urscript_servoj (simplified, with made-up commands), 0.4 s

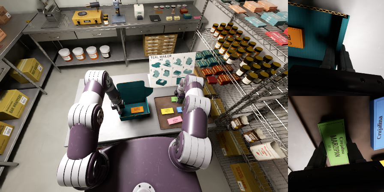R joints 23 82 12 50 0 37 -107, 524 -387 18, 0 0 -100, -99 11 0, 48. L joints -10 67 10 89 0 14 10, 466 120 47, 0 0 -100, -2 100 0, 13. Torso joints 917. Base. Head -8 56. Camera 15 -11 901, 55 -8 -83, -14 -99 0
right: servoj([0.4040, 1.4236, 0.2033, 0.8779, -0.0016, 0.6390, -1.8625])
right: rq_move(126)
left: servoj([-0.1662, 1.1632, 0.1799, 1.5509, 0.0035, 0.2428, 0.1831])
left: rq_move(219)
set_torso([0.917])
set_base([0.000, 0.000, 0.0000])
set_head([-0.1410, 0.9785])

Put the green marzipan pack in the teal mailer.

right: servoj([0.4034, 1.3408, 0.2227, 0.9413, -0.0012, 0.6393, -1.8621])
right: rq_move(134)
left: servoj([-0.1667, 1.1621, 0.1804, 1.5523, -0.0037, 0.2424, 0.1911])
left: rq_move(254)
set_base([0.000, 0.000, -0.0001])
